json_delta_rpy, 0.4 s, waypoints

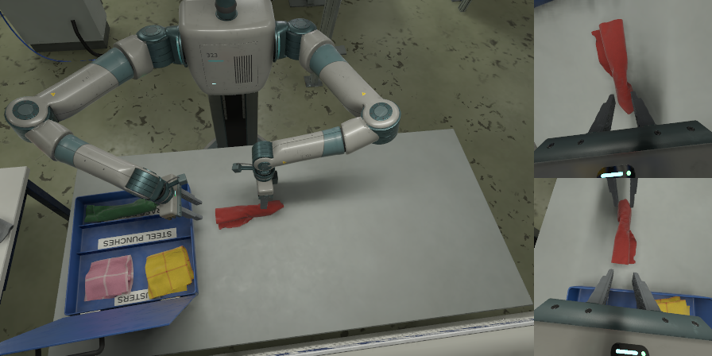R 553 -155 995, -1 44 -90, 100 1 0, 44. L 526 73 963, 12 0 -99, -99 0 -12, 37. Base. Camera 980 -5 2045, -45 8 -89, 11 99 4

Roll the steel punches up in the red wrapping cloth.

{"right": {"position": {"x": 18.0, "y": 60.9, "z": -24.9}, "rotation": {"roll": -15.1, "pitch": -0.5, "yaw": -0.2}, "grip": 0.29}, "left": {"position": {"x": 10.6, "y": 19.2, "z": -6.0}, "rotation": {"roll": -0.1, "pitch": 4.3, "yaw": -0.1}, "grip": 0.27}, "base": {"forward": 0.0, "left": 0.1, "turn_left": 0.0}}
